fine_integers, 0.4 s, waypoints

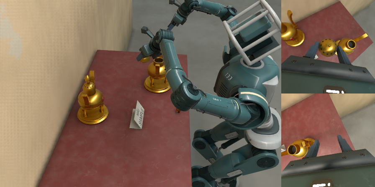R 452 -365 259, 54 -6 -84, -9 -100 1, 60. L 515 7 293, 49 -42 -77, -65 -76 0, 59. Base. Camera 279 1133 1021, 17 -75 -64, -98 -22 0
45230,-36545,25911,29734,-1324,8838,6015,51529,729,29290,25809,-9537,9395,5920,0,0,0

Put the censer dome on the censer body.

45205,-36549,25895,29745,-1324,8849,6015,47430,-12912,24222,24080,-12165,8714,4925,-1,-18,1
